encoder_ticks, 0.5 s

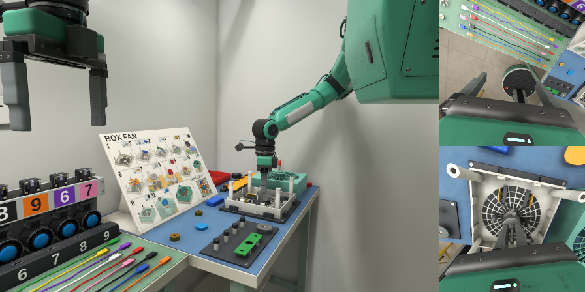R joints 9 75 -49 120 55 -65 37, 348 -409 65, 0 0 -100, 14 -99 0, 15. L joints 67 48 -64 113 79 -103 61, 530 228 322, 0 0 -100, 0 -100 0, 110. Torso joints 793. Base. Camera 228 511 336, 29 -95 -13, -96 -30 1
2146,2905,1491,3410,2670,1308,2467,15,2811,2592,1314,3338,2946,874,2740,110,793,0,0,2048

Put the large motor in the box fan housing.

2150,2899,1489,3405,2670,1304,2454,0,2811,2593,1314,3338,2946,874,2740,110,793,0,0,2048
